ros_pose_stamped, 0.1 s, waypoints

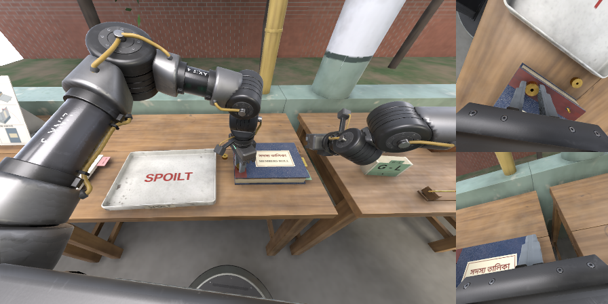R 601 -258 123, 81 10 -57, 13 -99 1, 0. L 488 0 63, 0 0 -100, 88 48 0, 25. Base. Head 6 46. Camera 131 8 502, 69 7 -72, 10 -99 0
right_pose: {position: {x: 0.6007, y: -0.2581, z: 0.1230}, orientation: {x: -0.884, y: -0.058, z: -0.462, w: 0.027}}
right_gripper: {position: 0.0000}
left_pose: {position: {x: 0.4879, y: -0.0001, z: 0.0627}, orientation: {x: 0.510, y: 0.860, z: 0.000, w: 0.000}}
left_gripper: {position: 0.0248}
base: {forward: 0.0000, left: 0.0000, turn_left: 0.000}
head: {pan: 0.101, tilt: 0.799}

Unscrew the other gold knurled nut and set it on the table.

right_pose: {position: {x: 0.6013, y: -0.2575, z: 0.1233}, orientation: {x: -0.884, y: -0.057, z: -0.462, w: 0.026}}
left_pose: {position: {x: 0.4878, y: -0.0002, z: 0.0633}, orientation: {x: 0.357, y: 0.934, z: 0.000, w: 0.000}}
left_gripper: {position: 0.0348}
head: {pan: 0.095, tilt: 0.800}
